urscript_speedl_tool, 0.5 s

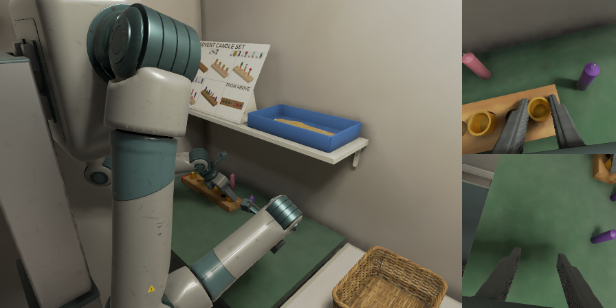R 65 609 649, -18 87 47, 72 -20 66, 59. L -2 657 1034, 46 82 35, 61 0 -79, 33. Base. Camera 705, 0 41 91, 100 0 0

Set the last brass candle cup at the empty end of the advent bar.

speedl(in_tool([0.000, 0.000, 0.000, 0.00, 0.00, 0.00]), a=5) # right
rq_move(138) # right
speedl(in_tool([0.000, 0.002, 0.000, 0.00, 0.00, 0.00]), a=5) # left
rq_move(139) # left
set_base([0.000, 0.000, 0.000])
